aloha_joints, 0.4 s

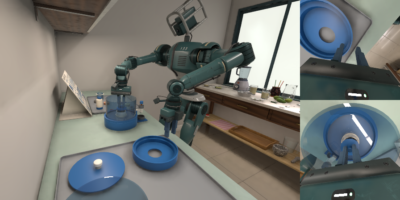R joints 76 5 -86 59 -103 85 1, 544 -10 116, 0 0 -100, 79 -61 0, 15. L joints 96 54 -124 90 -86 61 -52, 476 341 85, 0 0 -100, -100 -8 0, 36. Torso joints 431. Base. Camera 920 743 407, -59 -75 -28, -79 60 6
[1.676, 0.946, -2.157, 1.570, -1.504, 1.070, -0.899, 0.33, 1.331, 0.094, -1.501, 1.030, -1.799, 1.490, 0.026, 0.13, 0.431, 0.000, 0.000, 0.000]

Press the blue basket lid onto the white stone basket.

[1.676, 0.946, -2.157, 1.570, -1.504, 1.070, -0.899, 0.33, 1.326, 0.094, -1.503, 1.023, -1.801, 1.485, 0.020, 0.00, 0.431, 0.000, 0.000, 0.000]
